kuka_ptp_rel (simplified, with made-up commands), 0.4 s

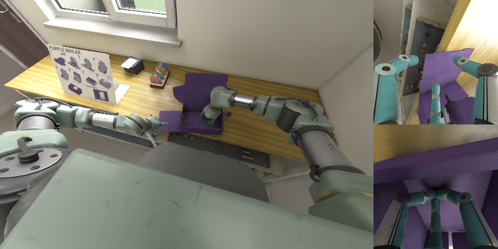R joints 71 11 -101 76 92 -76 -58, 528 1 13, 11 10 -99, -87 49 -4, 0, tips 0 -9 142, 6 3 142, -6 4 143. L joints 49 63 -94 128 36 -70 -26, 404 264 25, 51 -10 -86, 59 77 26, 74, tips 0 45 147, 39 -22 146, -39 -22 146. Torso joints 421. Base. Head 15 59. Camera 87 19 660, 49 13 -86, 26 -97 0

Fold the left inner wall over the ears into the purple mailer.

R: PTP_REL {A1 0.05, A2 0.01, A3 -0.01, A4 0.08, A5 0.02, A6 -0.05, A7 0.08}
L: PTP_REL {A1 4.13, A2 -1.19, A3 -1.37, A4 -3.79, A5 2.99, A6 2.94, A7 -2.76}
L: GRIP(74.0)
